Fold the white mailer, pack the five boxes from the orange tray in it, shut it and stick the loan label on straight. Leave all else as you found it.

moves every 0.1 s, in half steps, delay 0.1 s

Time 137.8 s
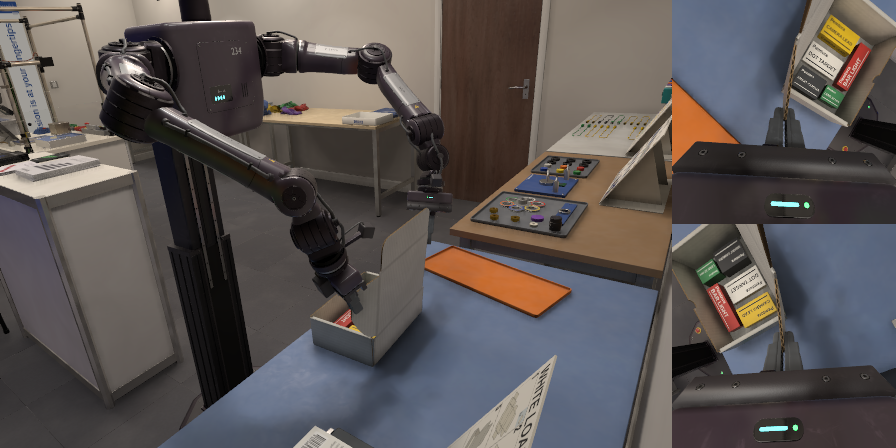C522 R502628443530592526548508413003e418522433 L547627512488592462401491509002e522520592

R490496530496558502500 L470494498504442498500
R494496530496556502500 L470496494504442498500
R498496532496556504500e510510506 L472496492504442498500
R502496532496556504500e522508510 L472496488504442498500
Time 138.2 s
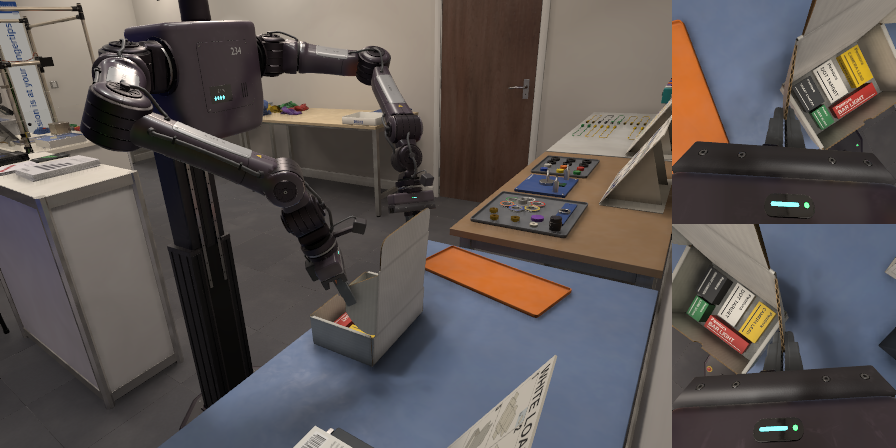C522 R500627448536593507505506400003e410524431 L541626511507593465407494464002e522522599

R504498532496556502500 L474498486504444496500
R506500530496552500500 L476498486502446496500
R506500530494548498500 L476500488500450494500
R502502528492542494500 L476502490496456490500
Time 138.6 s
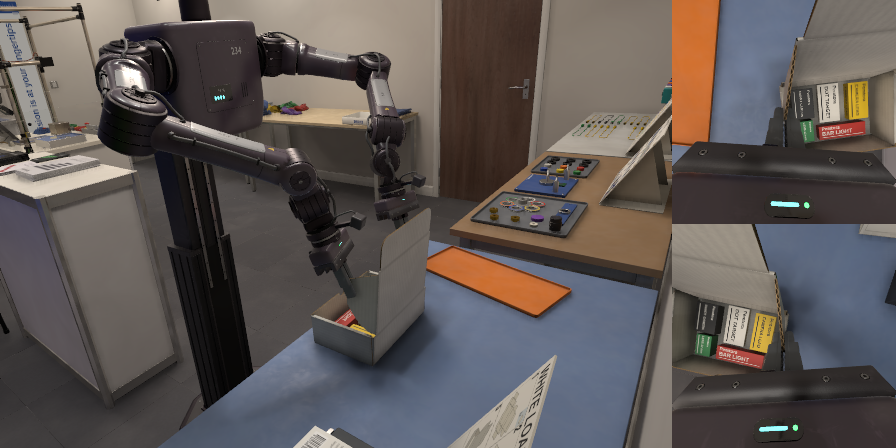C522 R500627455534594489463502407003e415527433 L535626508524594474430498429002e521525594

R496506528490536488500 L476504496492464486500
R488510524486522480500 L476510504488478480500
R482516522484508476500 L474514510484490476500
R476520520482502472500 L472516514482498474500e498510512
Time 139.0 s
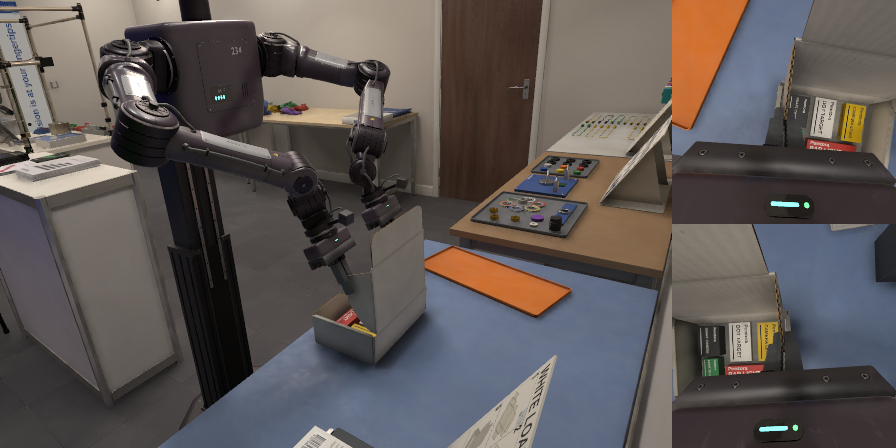C522 R499629459541587472443500418003e417532436 L531629507542587474448500415002e520530591

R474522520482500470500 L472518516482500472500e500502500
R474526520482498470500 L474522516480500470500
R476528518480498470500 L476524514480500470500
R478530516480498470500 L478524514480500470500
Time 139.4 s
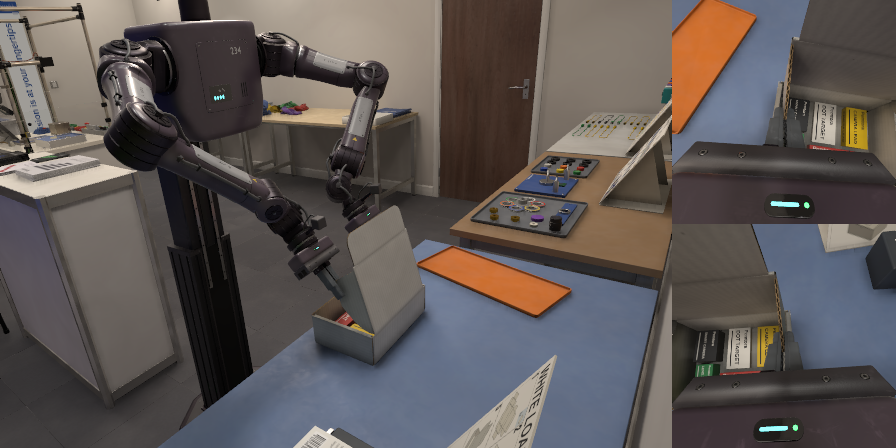C522 R494634463558571460442501418003e416534436 L525634510559571463448498415002e520532591

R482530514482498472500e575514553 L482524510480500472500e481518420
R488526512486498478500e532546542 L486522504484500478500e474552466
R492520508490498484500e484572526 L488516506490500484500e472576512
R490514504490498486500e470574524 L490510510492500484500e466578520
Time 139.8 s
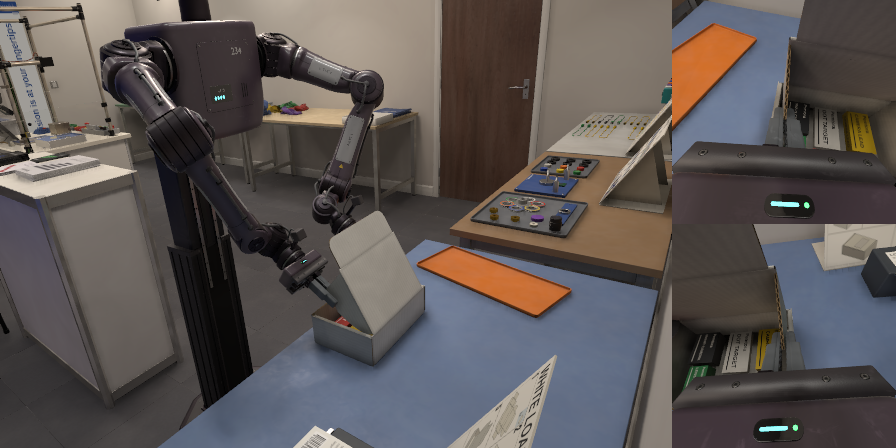C522 R491639466570553452443503418007e428537445 L522639512571553454448497415002e516536577

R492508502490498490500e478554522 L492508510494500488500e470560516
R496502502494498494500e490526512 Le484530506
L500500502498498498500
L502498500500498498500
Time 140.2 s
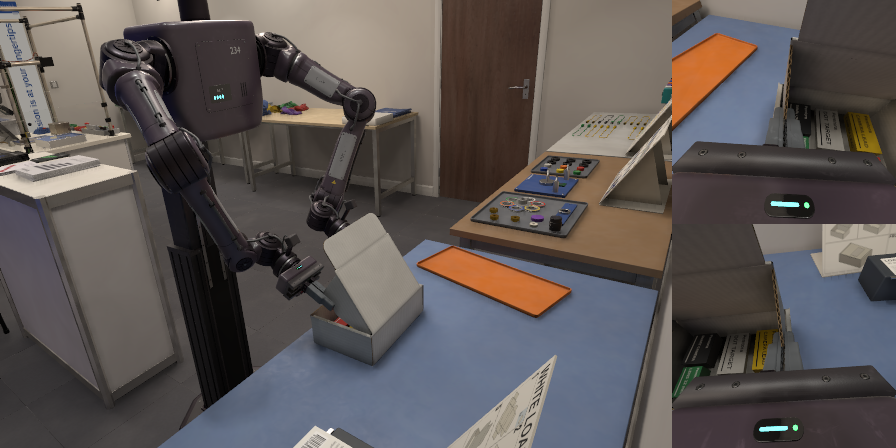C522 R489641466573547450443501418003e424549449 L520640513574547452447497415002e511548580

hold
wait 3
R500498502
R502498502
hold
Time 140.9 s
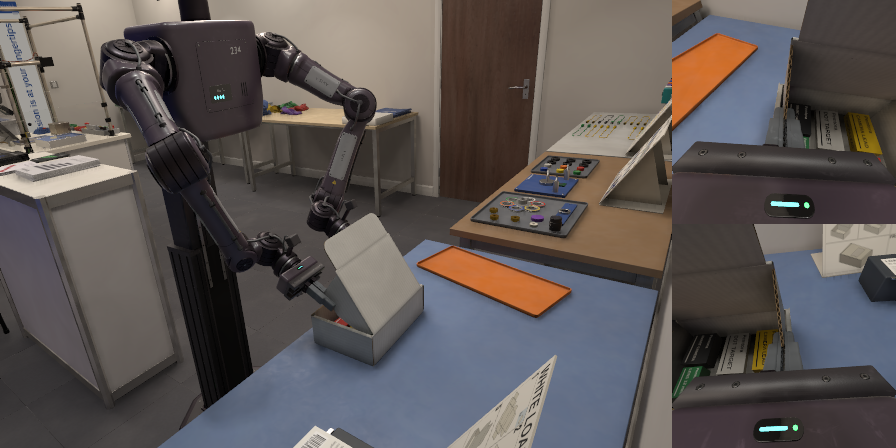C522 R490641466573547450443501418003e424549449 L521640513574547452447498415002e511548580

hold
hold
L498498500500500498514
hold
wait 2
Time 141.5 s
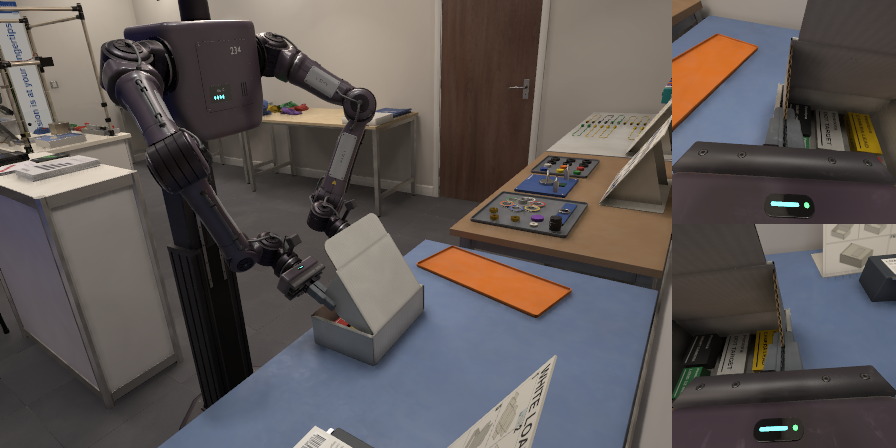C522 R490641466573547450443501418003e424549449 L521640513575547452447498415003e511548580

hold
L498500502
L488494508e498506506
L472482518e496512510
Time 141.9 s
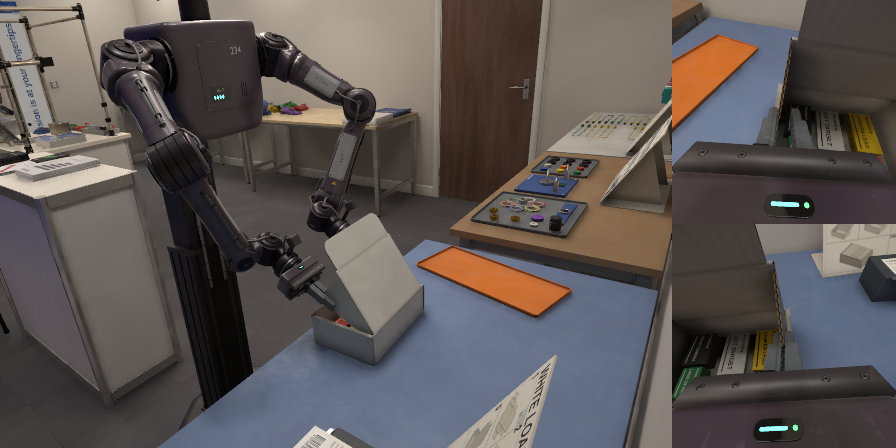C522 R490641466573547450443501418003e424549449 L521640513575546453447498415016e511548580

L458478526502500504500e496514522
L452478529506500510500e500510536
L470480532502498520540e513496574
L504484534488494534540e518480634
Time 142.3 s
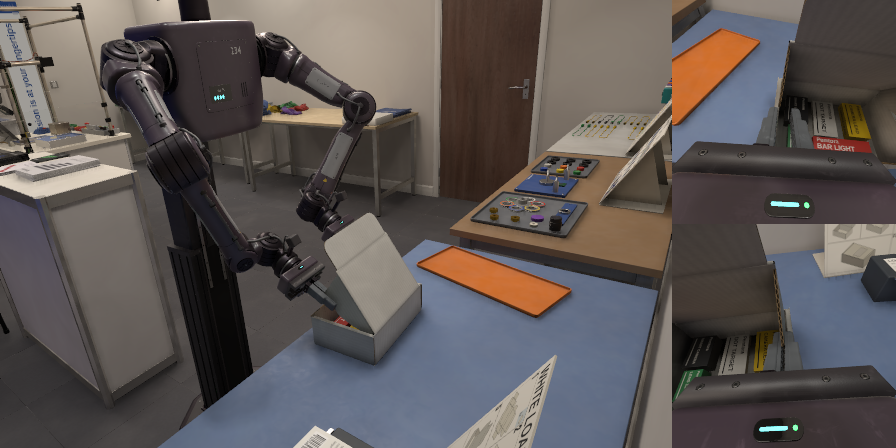C522 R490641466574547451444502417003e424549449 L512636518572552454448497415016e510550584

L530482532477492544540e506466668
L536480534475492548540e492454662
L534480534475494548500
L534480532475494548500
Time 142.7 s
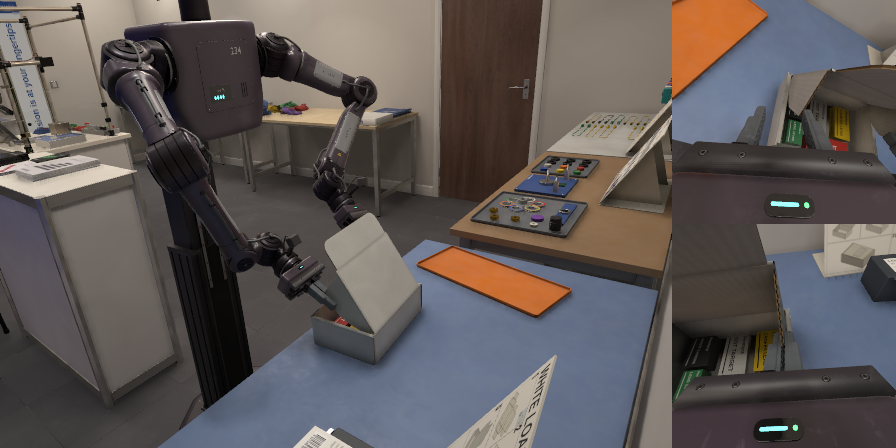C522 R490641466574546451444502417003e424549449 L518632526556565449459468415054e512543615

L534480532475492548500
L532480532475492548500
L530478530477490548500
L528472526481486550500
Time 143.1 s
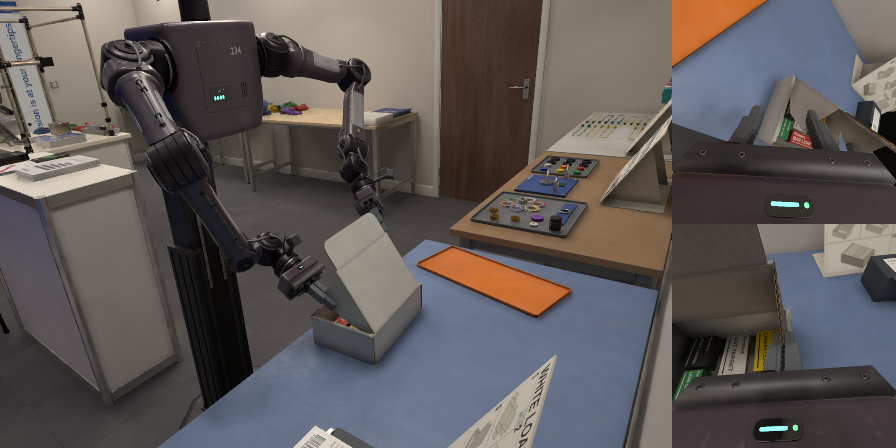C522 R490641466574547451444502417003e424549449 L526628532534571438480441422058e508531634

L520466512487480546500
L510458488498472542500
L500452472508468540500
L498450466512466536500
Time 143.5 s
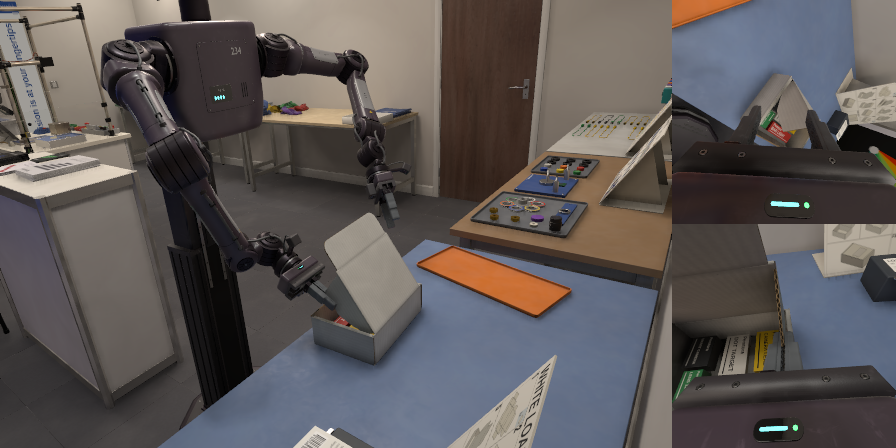C522 R490641466574547451443502418003e424549449 L530620533520576438516435426058e507524639

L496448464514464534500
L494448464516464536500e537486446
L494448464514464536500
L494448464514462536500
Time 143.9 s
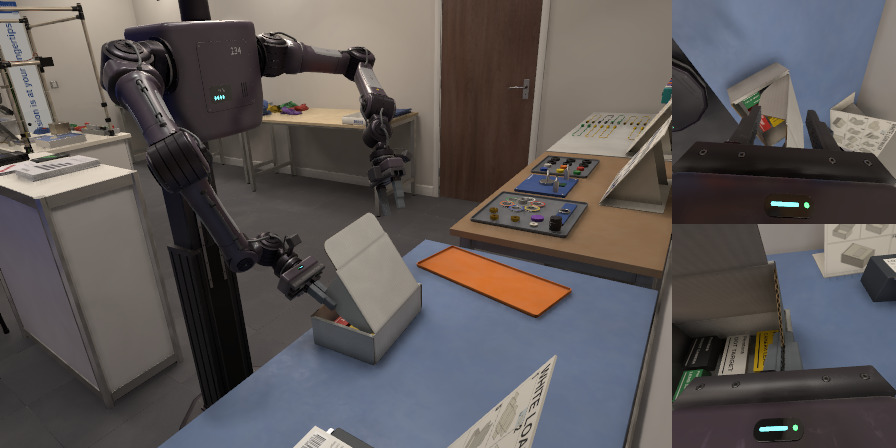C522 R490641466574546451444502417003e424549449 L530608525513586451552452429058e512522631

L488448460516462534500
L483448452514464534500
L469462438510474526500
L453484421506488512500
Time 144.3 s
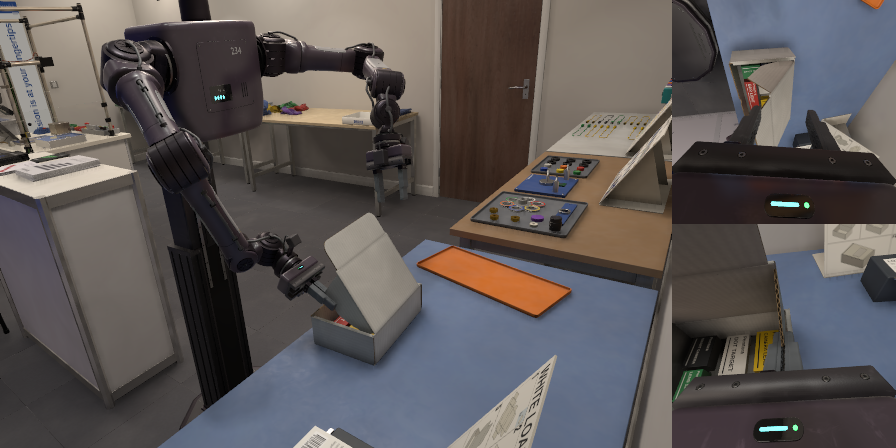C522 R490641466574546451444502417003e424549449 L527597516502592461579475444058e519520617

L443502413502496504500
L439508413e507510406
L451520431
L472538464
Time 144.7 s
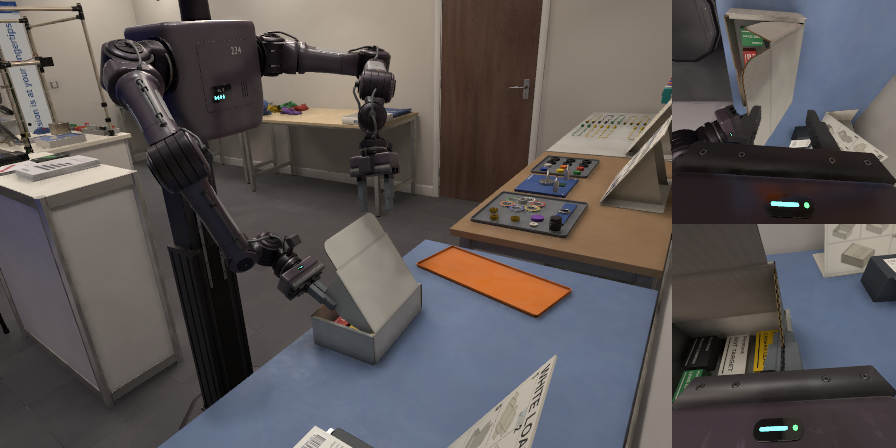C522 R490641466574547451444502417003e424548449 L515598497499593463582480447058e522522598

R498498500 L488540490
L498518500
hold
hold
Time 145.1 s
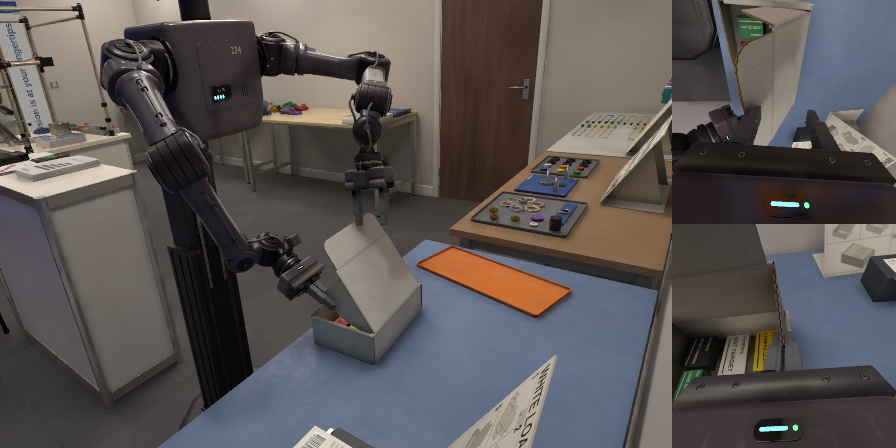C522 R490641466574546451444502417003e424548449 L513604494499593463582479447058e521525592

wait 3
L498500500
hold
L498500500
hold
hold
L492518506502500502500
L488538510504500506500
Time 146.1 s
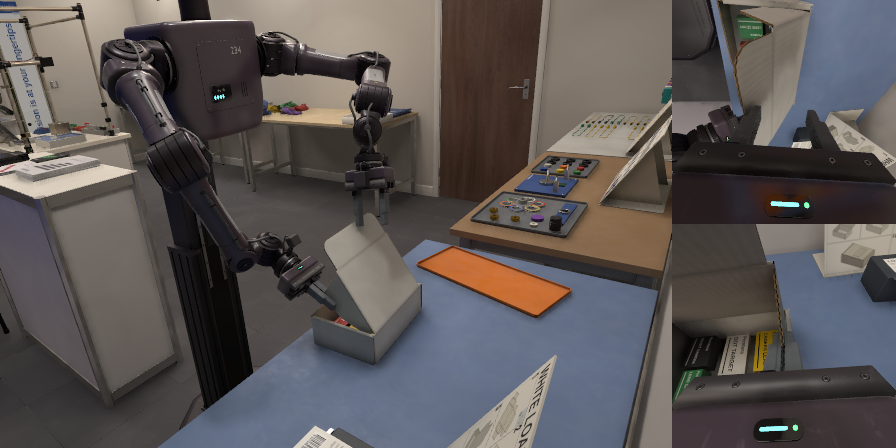C522 R490641466574546451444502417003e424548449 L513605494499593463582479447058e521525592

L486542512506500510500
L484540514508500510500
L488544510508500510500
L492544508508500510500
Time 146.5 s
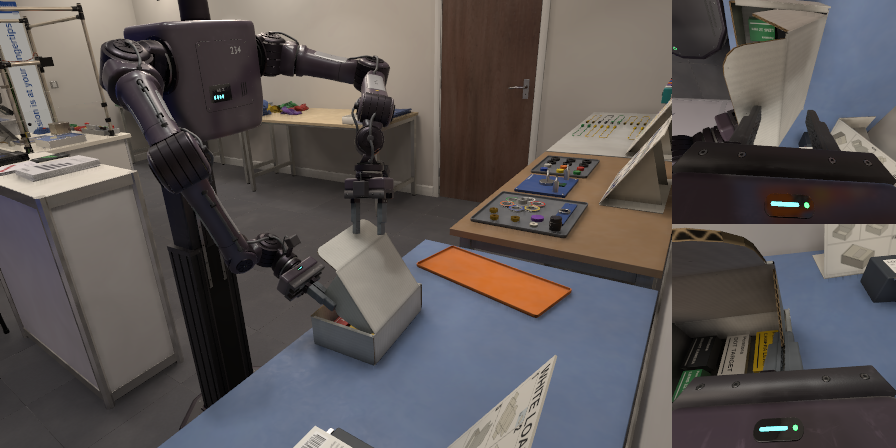C522 R490641466574546451444502417003e424549450 L511612495493594467583487446058e520528590

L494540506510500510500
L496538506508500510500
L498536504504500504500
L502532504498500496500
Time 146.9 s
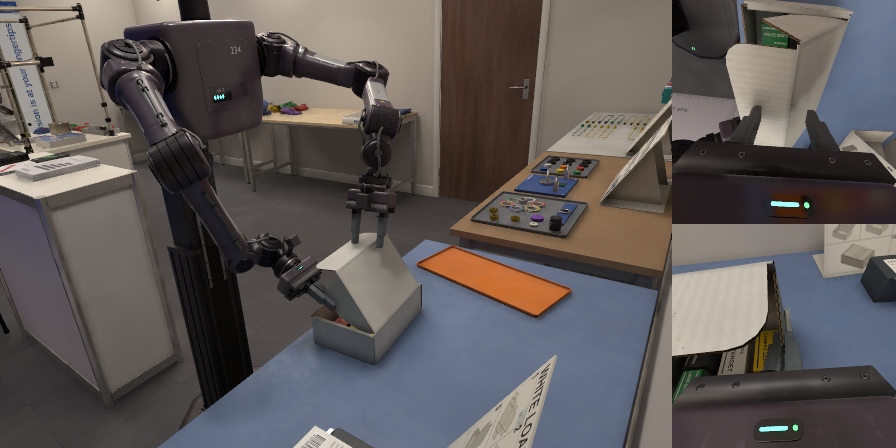C522 R490641466574546451444502417003e424549450 L510619496484595473584498445058e519532586

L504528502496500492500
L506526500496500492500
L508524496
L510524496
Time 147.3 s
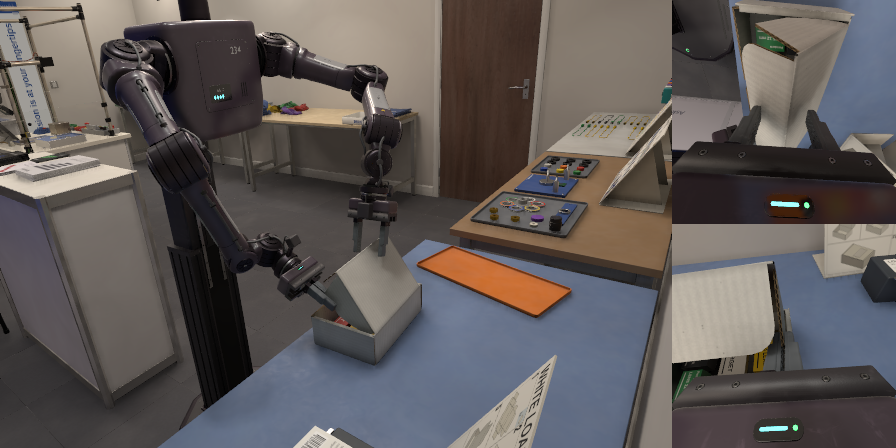C522 R490641466574546451444502417003e424549449 L511625495487595471584495445058e518534586

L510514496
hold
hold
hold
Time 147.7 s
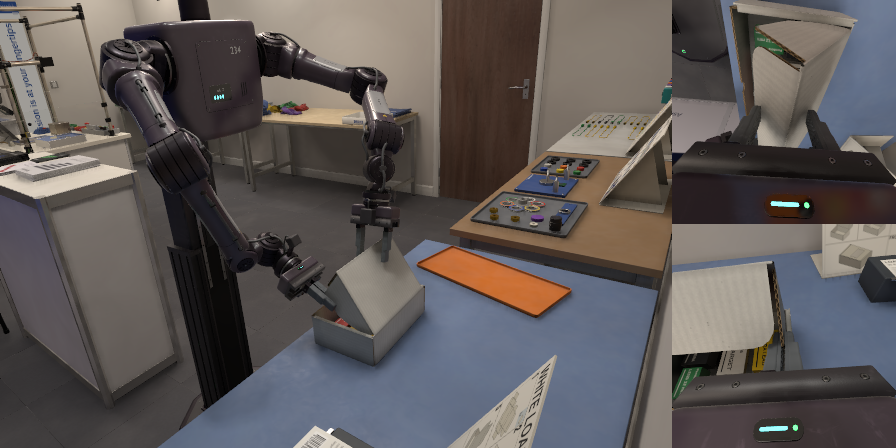C522 R490641465573546450443501418003e424549449 L512627494487595471584494445059e518535584

R498498504502498498514
L500502502500500498497
L500502502500500498496
L500502502500500500509
L500500502500500500490
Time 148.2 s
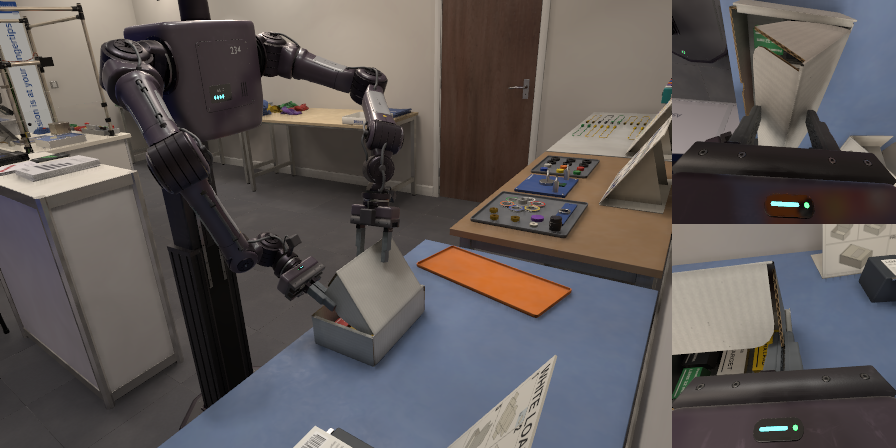C522 R490641466573546450443502418005e424549449 L513628494488595471584494445056e518535584

R498498502500500500500
R488492508
R472482520e492508500
R460476526502500502500e476514492 L496500504500500500508
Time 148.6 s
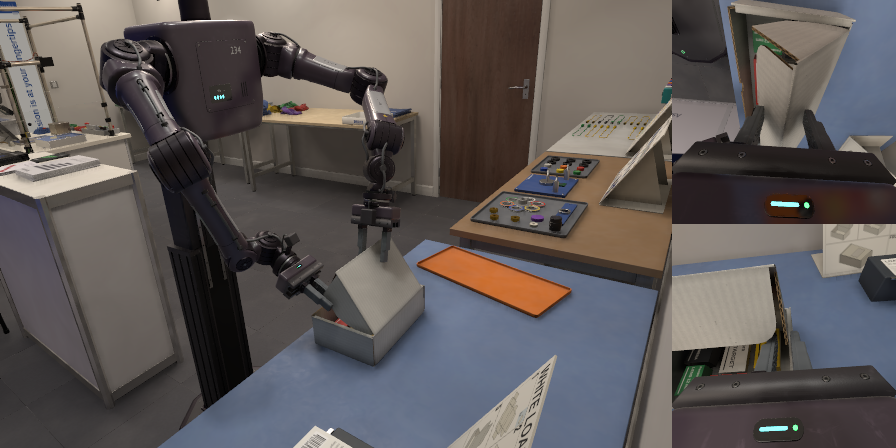C522 R489640467573546450443502418017e425548449 L513628494488595471584494445050e518535584

R454478529506500508500e464510482 Le502494494
R456486505506496510540e440502465
R460498460504492508540e405492447 L498500502
R475508434502484508540e391478441
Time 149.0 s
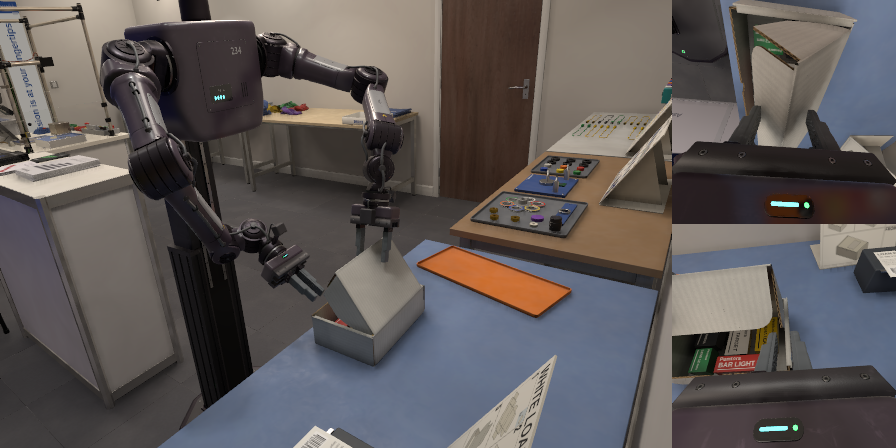C522 R480637469571553454445502417017e417550445 L512627495487595471583494445059e518534584

R493514434502474510540e401466449
R511522442504470510540e422466463
R523528448506472510540e446478479
R532530460504480510540e478494494
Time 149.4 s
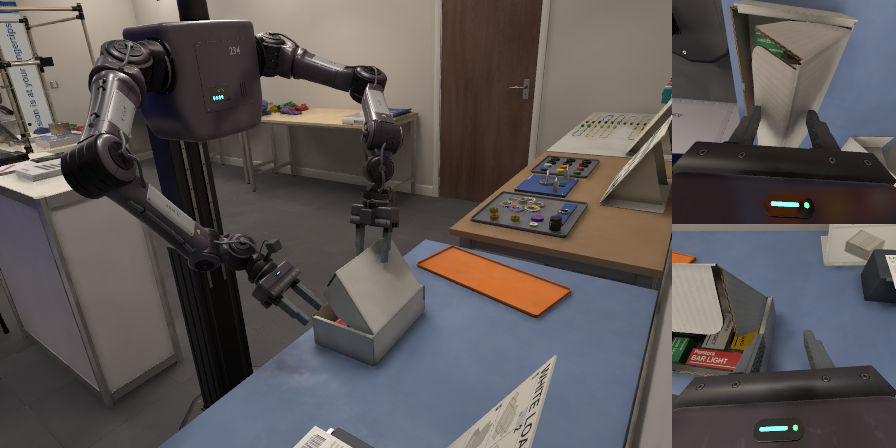C522 R479641455575559468461500408056e396544435 L512628494487595471584495445059e518534584

R542532478502490506500
R540526492
R522518496
R504512500
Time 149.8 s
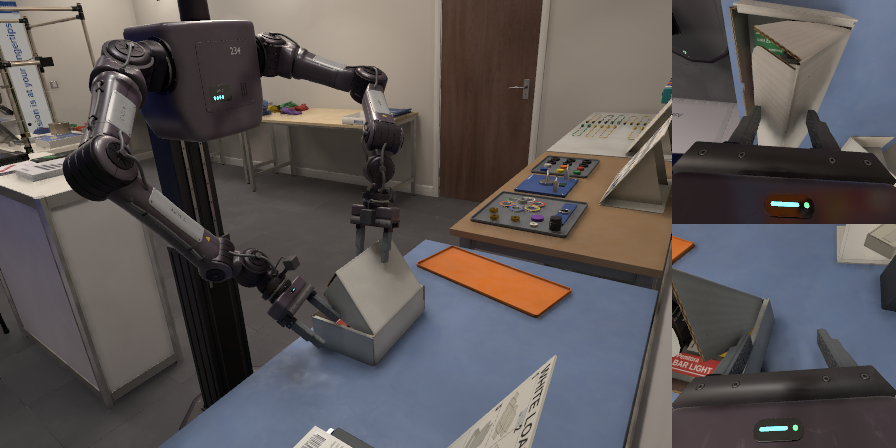C522 R488647450574562475468500405090e396545435 L512628494487595471584495445059e518534584

R498508504
R498508504
R500508502
R500506502
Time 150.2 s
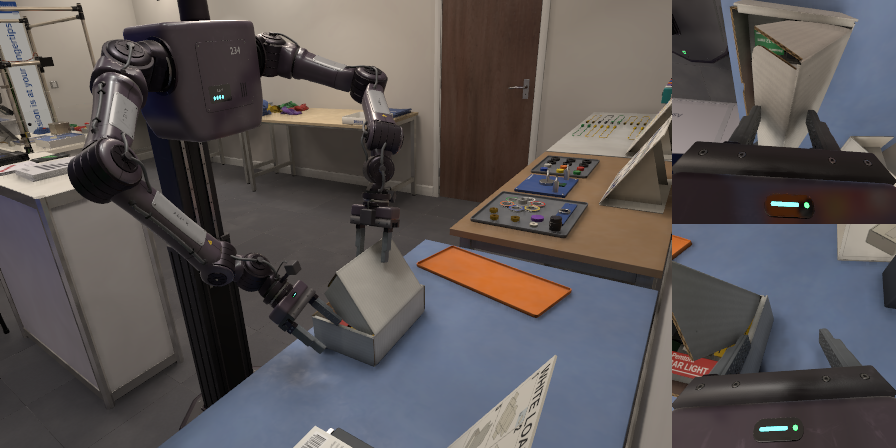C522 R488649450575562475467501405090e397547437 L512628494487595471584495445059e518534584

hold
hold
R500506502 L502506504496502494500
R500508502 L502514508492504488500
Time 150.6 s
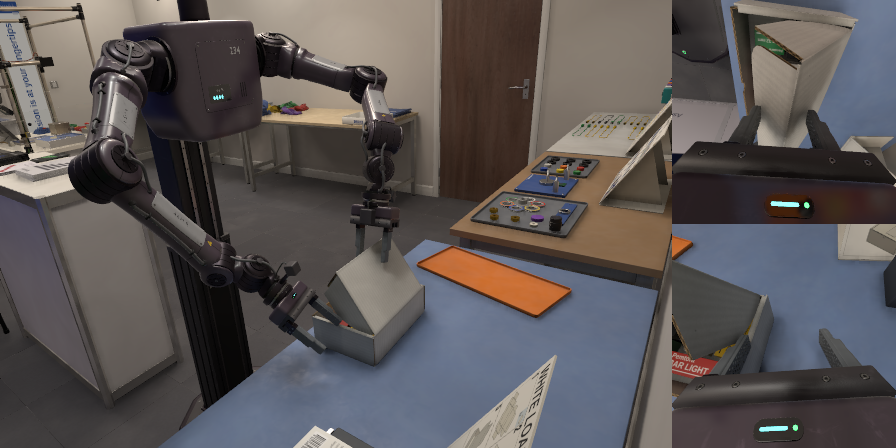C522 R488649450575561475467501405090e397547437 L512628494488595471583494445059e518534584

R500508502 L496522512488502484500
L490526514486500480497
L488528516484500478509
L488530514486500478500
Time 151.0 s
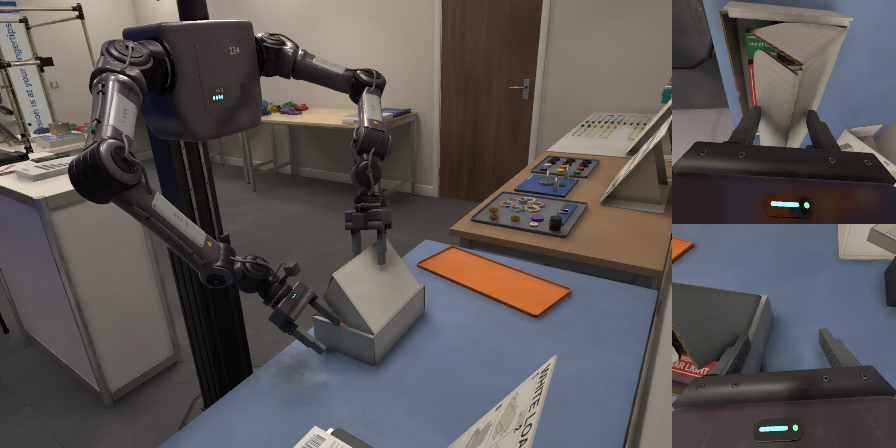C522 R488650450575561475467502405090e397548437 L511632496500593462581477445059e518536590

L488532514490498484500
L490532512492498488500
L492534512494500490500
L496532508496500492500
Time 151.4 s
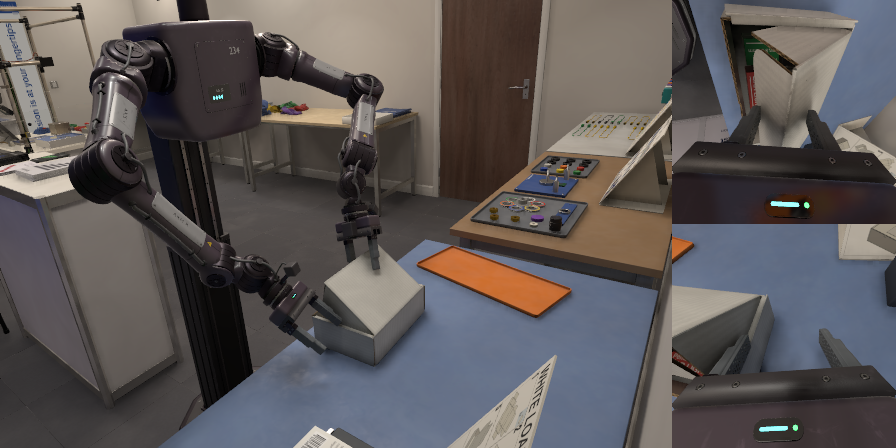C522 R488650450575561475467502405090e397548437 L508638498512588455577463448060e516541596

L498532508500500498500
L498528506502500504500
L496522506504500506500
L494514506
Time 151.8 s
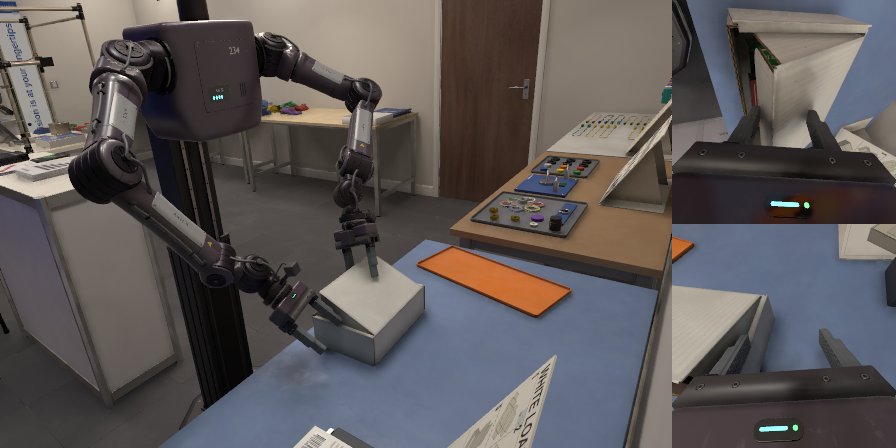C522 R488650450575561475468502405090e397548437 L507643499512588454577462448060e515544596

L496512506504500504500
L492512508506500508528
L480510518508500512500
L466512526512500516500e500500494
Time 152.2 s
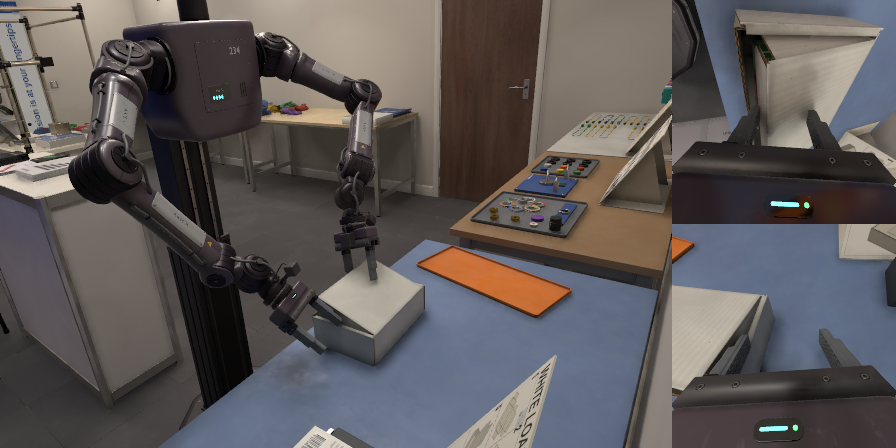C522 R488650450575561476468502405090e397548437 L506645500509590457578467447061e514544595

L470512522512500518500e500498488
L482510514512500518500
L492508506512500518500
L492512506512500516500
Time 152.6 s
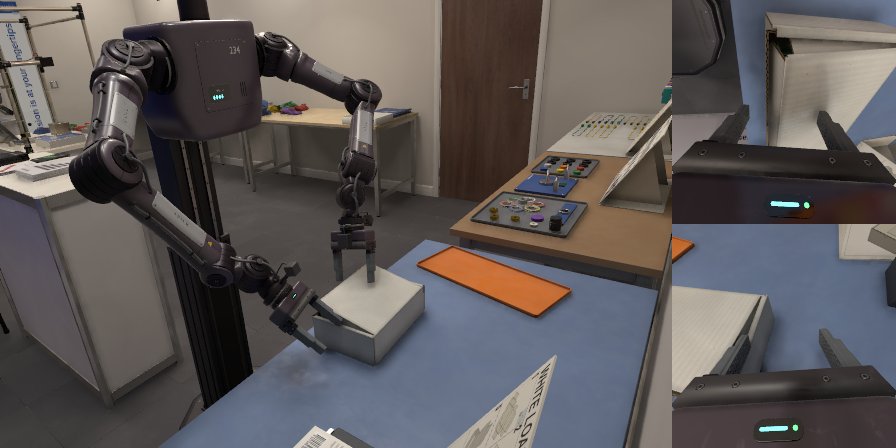C522 R488650450575561476468502405090e397547437 L501647503498593464581481445089e514544593

L494512506508500514500
L496512506506500510500
L498514504504500506500
L498516504
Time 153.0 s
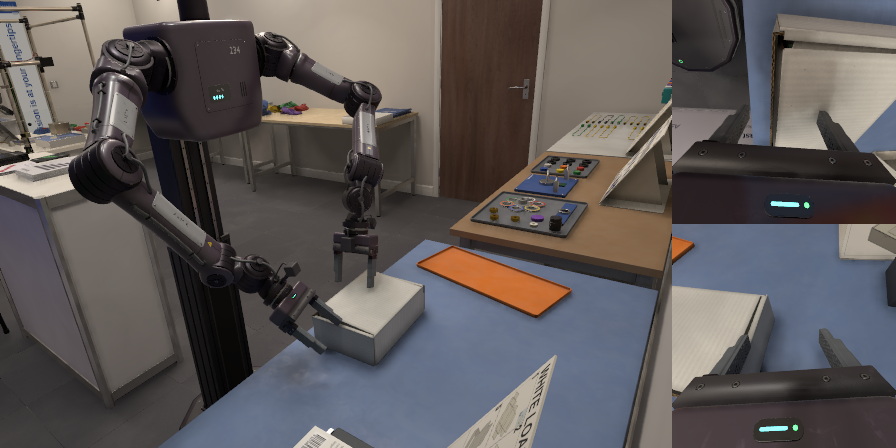C522 R488650450575561476468502405090e397547437 L500650503490595469583490445089e514545590

L498514504
L498510504
hold
L500502502
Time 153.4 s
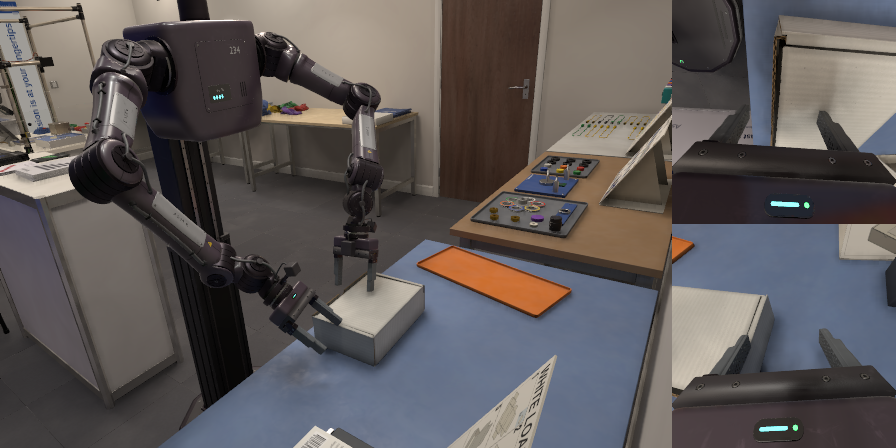C522 R488650450575561476468502405090e397547437 L500652504490595469583491445089e513546589

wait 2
R496470492502504498460 L502462502
R492436480508510492460 L506422500500500502460
R490432464516518482460 L518406494498500504460
R481456454524522474460 L526412492498502506460e522454504
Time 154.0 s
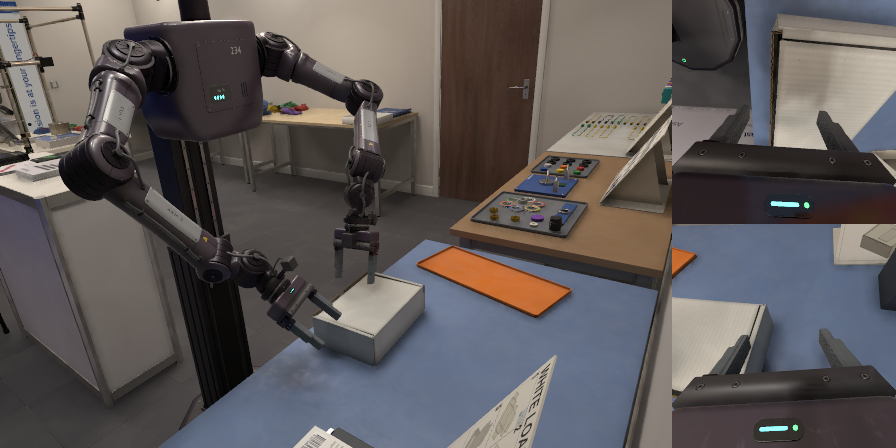C522 R488643448576560475464506407087e393544434 L501644503489595469583492445088e515543591

R481466448528524470460 L536414488498502506500
R481468446530526470466 L540418486498502506460
R483468444530526470500 L542420486498500508460
R481470446530524470500 L542420486498500508471
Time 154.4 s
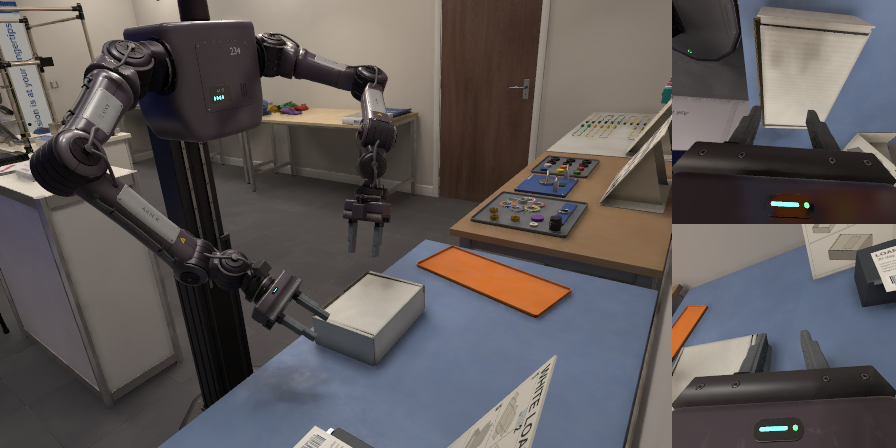C522 R484634436583549472452534419035e384542433 L508625501485593468582494444051e519533593

R481468448530524470500e482496500 L540418488498502508500
R481468448528524472500 L540418488498502508500
R481470446528526472500 L540418488496500506500
R481470448530526470500 L536424488496500506500
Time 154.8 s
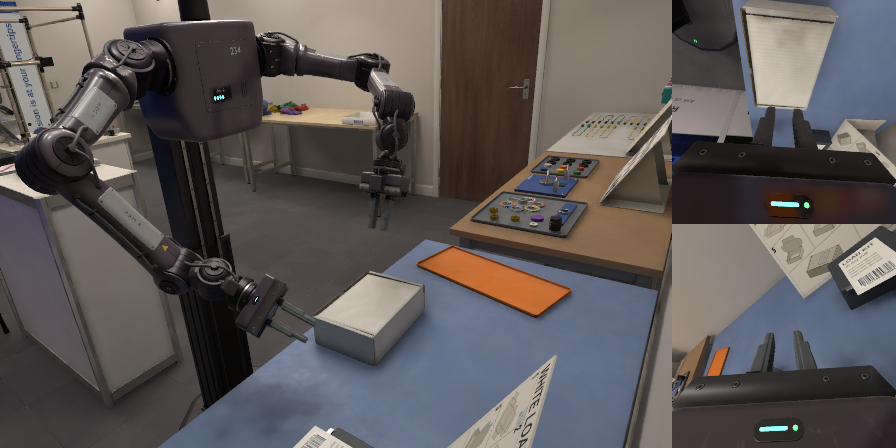C522 R480628424586537466449562440024e378541433 L518607498479592466582498443022e521525593

R479468446530526470500 L522454496
R479468446528524470500 L506486500
R479470448528524470500
R479470446530526472500
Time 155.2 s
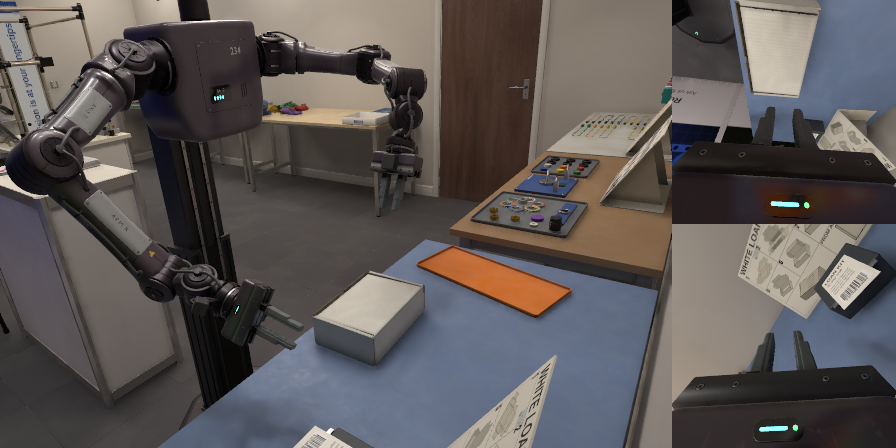C522 R475621411586527457457584467024e374541433 L523596496476591465582500443022e522521592

R479470446530526472500
R479470446530524470500
R477470446528524470500
R479472450526524474500e498492498
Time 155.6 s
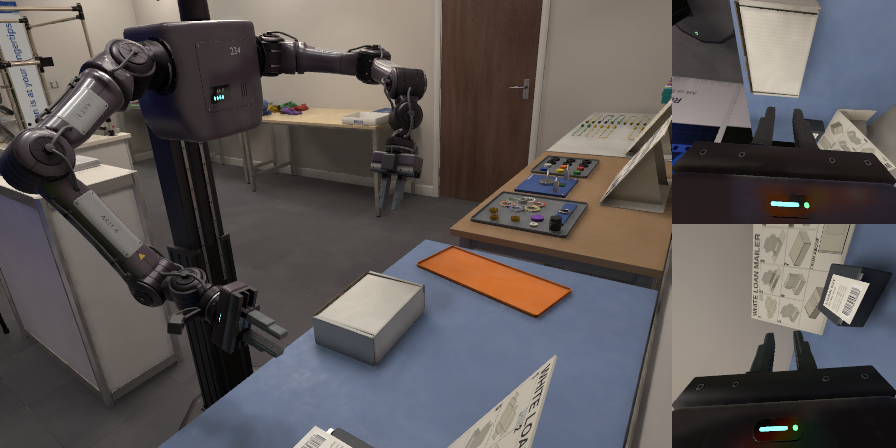C522 R470615398582520446474596496024e370540434 L523597496476591465582500443022e522521592

R488482472516514484500
R496492494506504494500
hold
hold
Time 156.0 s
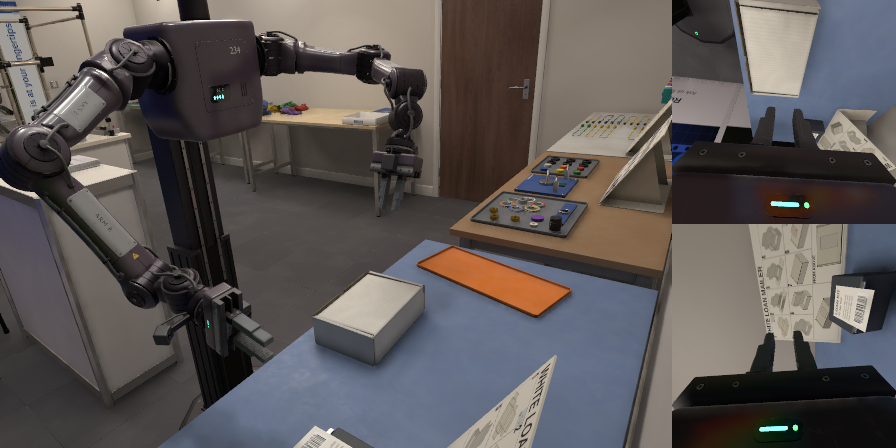C522 R468612391578517440487599511024e369539434 L523597496476591465582500443022e522521592

hold
R500498502
L500498504
L502498506
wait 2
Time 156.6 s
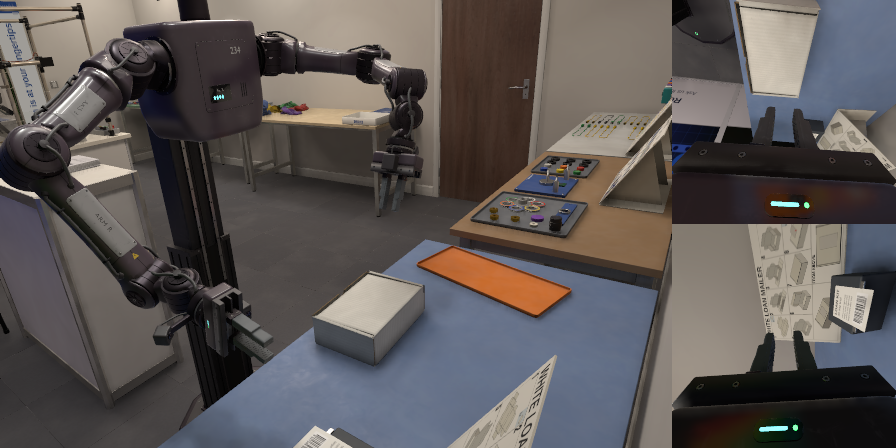C522 R468612391578517440487598511024e369539434 L524597496476591465582500443022e522521592

hold
R498500504 L498502504
R498510504e504514500 L498512504e500508492
R500522504e504528500 L498524504e500522492
R500534502e506538500 L500534502e500532492
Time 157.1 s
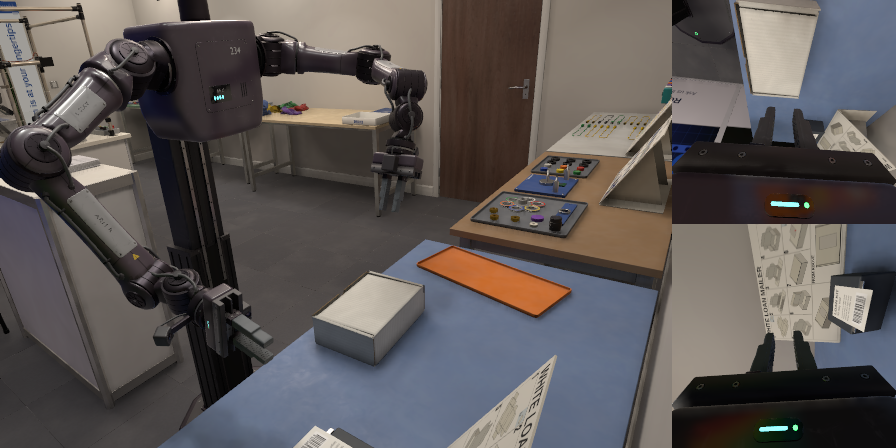C522 R468613391578517440487598511024e369540434 L524598496476591465582500443022e522522592

R500544502e508546502 L500544502e500540490
R500544502e508546502 L498544504e500542492
R500534504e504540500 L498536504e500538494
R498530504e502538500 L500532504e500536492
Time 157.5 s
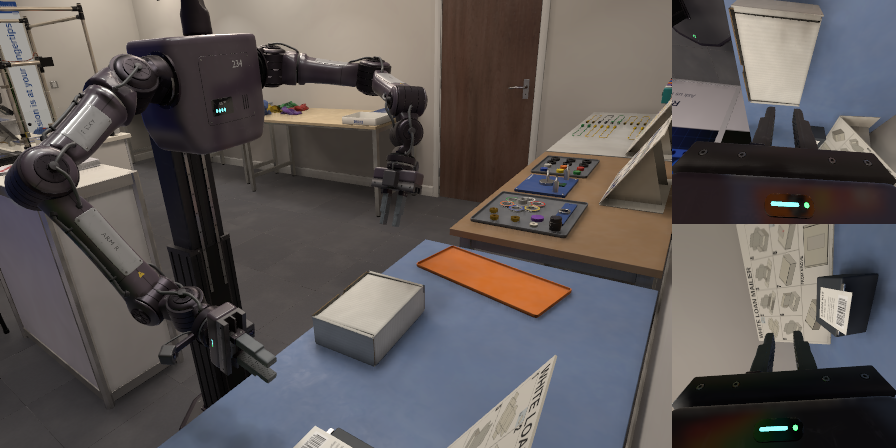C522 R468622391578517440487598511024e370549434 L523607496476591465582500443022e522530592

R498532504e504538500 L498532504e500536492
R500532504e504538500 L498532504e500536492
R500534502e504538500 L500534502e500536492
R498534502e504538500 L500536502e500536492
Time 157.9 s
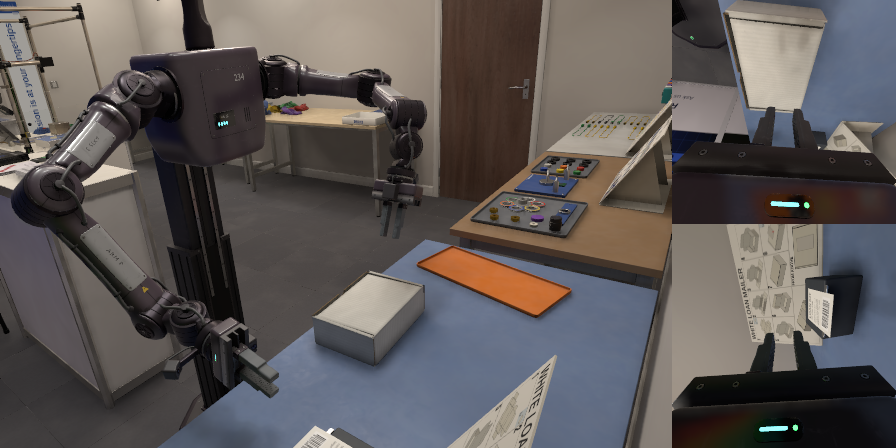C522 R468630391578517440487599511024e370557434 L523615496476591465582500443022e522538592

R500530502e504536500 L498534502e500534492
R500528504e504536500 L498530504e500534494
R498530504e504536498 L498528504e500534494
R498534504e504540498 L500534504e500536492
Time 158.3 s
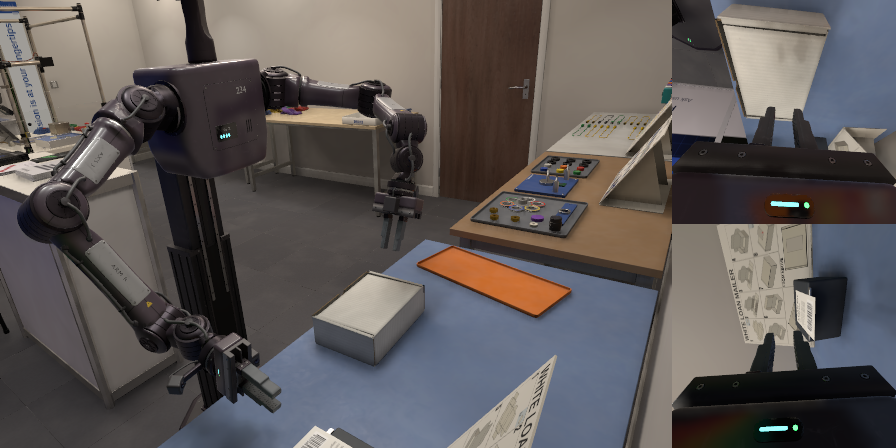C522 R468638391578517440487599511024e370565434 L523623496476591465582500443022e522546592

R500536502e504542500 L500540504e500540492
R500536502e504542500 L500538502e500540492
R500534502e502540500 L498534502e500538492
R500528502e500536498 L498528504e500534494
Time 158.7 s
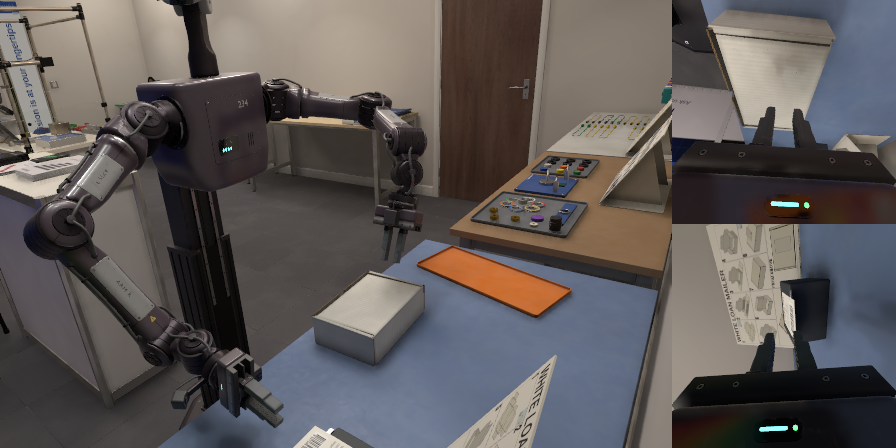C522 R468646391578517440487598511024e370573434 L524631496476591465582500443022e522554591

R498516504e498526498 L500516504e500526494
hold
L498500504
R500498502
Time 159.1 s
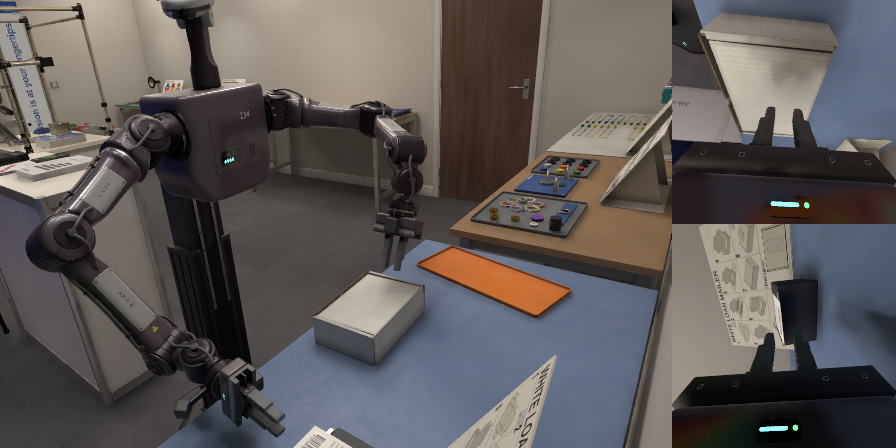C522 R468650391578517440487598511024e369578434 L524635496476591465582500443022e522560592

hold
hold
R514500488
R530500476
